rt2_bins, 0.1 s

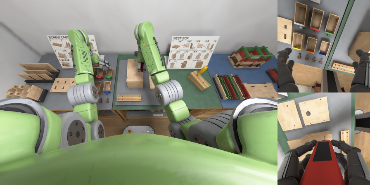R 540 -28 263, 1 -1 -100, -99 15 -1, 34, tips 19 -24 146, 18 25 145, -18 27 146, -18 -23 145. L 550 312 223, 1 0 -100, 26 -96 0, 126, tips 19 89 137, 18 -89 137, -18 -89 137, -18 89 137. Base. Head 0 65. Camera 90 1 794, 42 0 -91, 0 -100 0

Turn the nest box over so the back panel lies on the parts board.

0 128 128 130 128 128 128 216 128 128 128 128 128 128 128 128 128 128 128 128 128 128 128 128 128 128 0 128 128 128 128 128 128 128 128 128 128 128 128 128 128 128 128 128
